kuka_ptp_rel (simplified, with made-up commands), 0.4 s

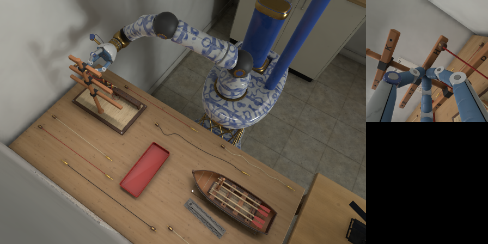R joints 63 61 -27 83 115 99 45, 404 -532 260, 100 0 0, 0 1 -100, 3, tips 0 -13 146, 7 3 144, -7 3 144. Torso joints 590. Base. Camera 813 161 1152, -42 -22 -88, -55 83 6

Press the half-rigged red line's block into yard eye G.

PTP_REL {A1 4.08, A2 -0.87, A3 0.24, A4 1.61, A5 -3.54, A6 3.00, A7 -1.34}
GRIP(14.2)
SET_thumb({thumb_x 0.0, thumb_y -1.5, thumb_z 1.0})
SET_index({index_x -0.9, index_y 0.4, index_z 0.2})
SET_middle({middle_x 0.8, middle_y -1.2, middle_z 0.3})
SET_torso({t1 -0.9})
SET_base({forward 0.1, left 0.1, turn_left 0.00})
